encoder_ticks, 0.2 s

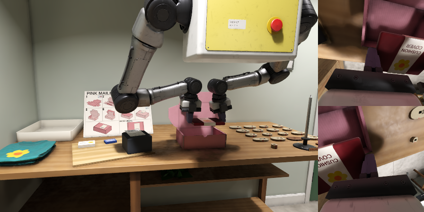R joints 59 30 -105 122 45 -97 100, 326 -126 151, 14 -27 -95, -4 -96 27, 0. L joints 31 24 -73 120 29 -102 78, 328 47 150, 15 1 -99, 0 -100 -1, 0. Torso joints 492. Base. Camera -618 324 366, 98 -13 -15, -13 -99 1
2725,2393,848,3437,2561,946,3189,0,2398,2323,1220,3409,2378,886,2939,0,492,0,0,2048

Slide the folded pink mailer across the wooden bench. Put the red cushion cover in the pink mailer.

2726,2386,856,3413,2564,961,3177,0,2402,2321,1225,3389,2382,908,2925,0,492,0,0,2048
